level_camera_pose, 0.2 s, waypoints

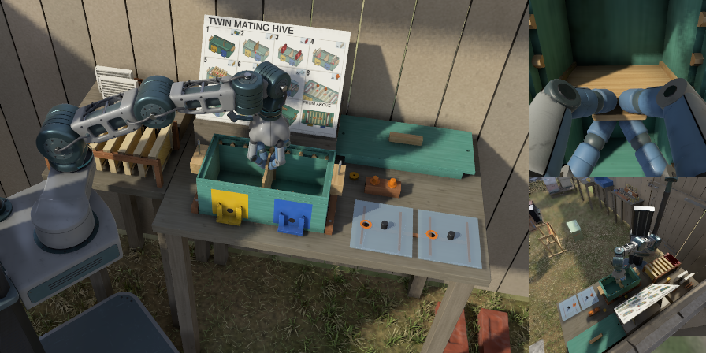R 31 1072 1138, 0 100 0, 84 0 55, 11, tips 0 -15 156, 15 0 156, 0 15 156, -16 0 156. Base. Camera 1223, 1 70 71, 100 -2 0
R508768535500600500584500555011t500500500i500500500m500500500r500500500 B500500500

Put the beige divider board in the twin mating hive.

R508768535500600500584500555005t500501500i498500499m500498499r502500499
